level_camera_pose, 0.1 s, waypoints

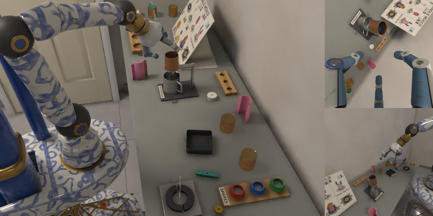R -4 599 965, 48 75 45, 74 -62 25, 79, tips 0 -48 147, 42 24 147, -41 24 146. Base. Camera 1707, -2 68 73, 100 3 0
R499650491548575545574438525079t500500500i500500500m500500500 B500500500

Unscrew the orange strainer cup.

R501655504545575549588472461079
